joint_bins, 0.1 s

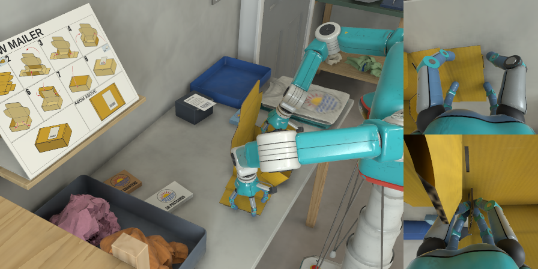R joints 77 33 -96 101 51 -66 51, 470 -92 840, 39 2 -92, 64 71 29, 0, tips 0 -5 123, 9 0 122, 0 7 122, -8 0 122. L joints 81 57 -111 100 99 -46 -2, 409 259 820, -9 -14 -99, -59 80 -6, 75, tips 0 44 123, 44 0 123, 0 -45 123, -47 0 123. Torso joints 482. Base. Camera 115 1286 1868, 34 -73 -59, -91 -42 1

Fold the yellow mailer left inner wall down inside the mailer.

128 128 128 128 128 128 128 0 128 128 128 128 128 128 128 128 128 128 128 128 128 129 130 129 130 128 126 153 128 128 128 128 128 128 128 128 128 128 128 128 128 128 128 128
